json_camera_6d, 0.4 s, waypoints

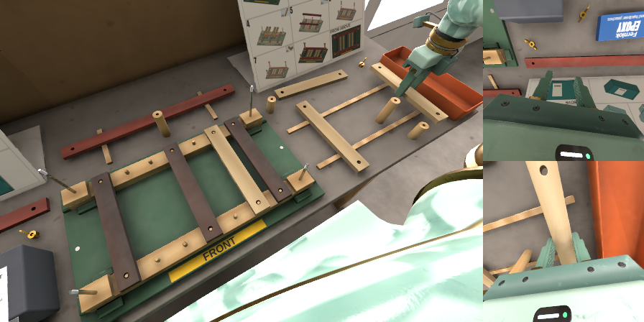R 446 -195 611, 0 51 86, 90 -38 23, 33. L -515 79 335, 0 52 85, -97 22 -14, 42. Base. Head -30 59. Camera 1286, 0 -52 -86
{"right": {"position": [0.446, -0.195, 0.611], "rotation": [-0.439, -0.772, 0.459, 0.898, -0.376, 0.228], "gripper": 0.033}, "left": {"position": [-0.515, 0.079, 0.335], "rotation": [0.257, 0.823, -0.507, -0.966, 0.217, -0.137], "gripper": 0.042}, "base": [0.000, 0.000, 0.000], "head": [-0.524, 1.028]}

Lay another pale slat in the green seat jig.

{"right": {"position": [0.338, -0.186, 0.518], "rotation": [-0.455, -0.766, 0.454, 0.890, -0.388, 0.238], "gripper": 0.000}, "left": {"position": [-0.515, 0.080, 0.335], "rotation": [0.257, 0.823, -0.506, -0.966, 0.218, -0.136], "gripper": 0.042}, "base": [0.000, 0.000, 0.000], "head": [-0.524, 1.028]}
